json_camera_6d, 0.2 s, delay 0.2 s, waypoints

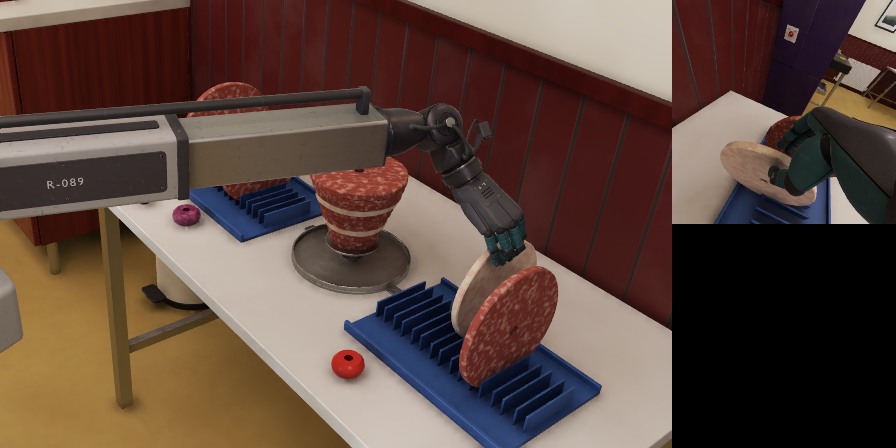R 275 34 1304, 20 71 67, 62 44 -65, 27, tips 15 26 122, 21 69 123, 4 68 123, -12 69 120, -28 71 108. Base. Camera 886, 7 -85 -52
{"arm": {"position": [0.275, 0.034, 1.304], "rotation": [0.761, -0.547, 0.350, 0.618, 0.444, -0.649], "gripper": 0.027, "thumb": [0.015, 0.026, 0.122], "index": [0.021, 0.069, 0.123], "middle": [0.004, 0.068, 0.123], "ring": [-0.012, 0.069, 0.120], "little": [-0.028, 0.071, 0.108]}, "base": [0.000, 0.000, 0.000]}

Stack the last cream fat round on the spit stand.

{"arm": {"position": [0.279, 0.049, 1.318], "rotation": [0.760, -0.547, 0.350, 0.618, 0.444, -0.649], "gripper": 0.029, "thumb": [0.015, 0.026, 0.122], "index": [0.021, 0.069, 0.123], "middle": [0.004, 0.069, 0.122], "ring": [-0.012, 0.068, 0.120], "little": [-0.028, 0.071, 0.108]}, "base": [0.000, 0.001, 0.000]}
